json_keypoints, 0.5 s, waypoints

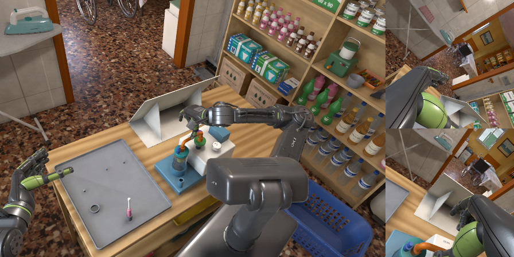R 424 -313 282, 17 -2 -98, 95 -27 17, 49, tips 16 4 124, 15 91 125, 6 43 75, -10 40 66, -21 40 59. L 483 161 432, 7 -100 0, -97 -7 25, 96, tips 15 12 123, 21 -106 124, 4 -106 125, -13 -107 122, -28 -104 102. Base. Camera -7 330 1060, 38 -60 -71, -75 -65 15
{"right": {"points": [403.2, -310.4, 399.6, 391.6, -303.4, 275.6, 456.7, -321.6, 287.4], "thumb": [15.7, 3.7, 124.3], "index": [15.2, 91.2, 125.4], "middle": [6.0, 43.5, 74.5], "ring": [-9.6, 40.1, 66.2], "little": [-21.5, 39.6, 59.1]}, "left": {"points": [474.1, 281.0, 432.7, 426.9, 157.2, 446.9, 538.9, 165.5, 417.9], "thumb": [15.1, 12.0, 123.1], "index": [21.1, -105.6, 124.2], "middle": [4.0, -106.2, 125.3], "ring": [-12.6, -106.9, 121.5], "little": [-28.1, -104.4, 102.2]}, "base": [0.0, 0.0, 0.000]}

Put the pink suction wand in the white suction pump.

{"right": {"points": [410.1, -181.0, 340.6, 426.3, -167.0, 220.2, 467.0, -185.4, 232.5], "thumb": [15.0, 19.8, 124.4], "index": [15.2, 73.4, 125.6], "middle": [7.0, 43.5, 74.3], "ring": [-10.6, 40.1, 66.2], "little": [-20.9, 39.7, 58.4]}, "left": {"points": [474.4, 281.8, 432.4, 427.2, 158.0, 446.7, 539.2, 166.3, 417.8]}}
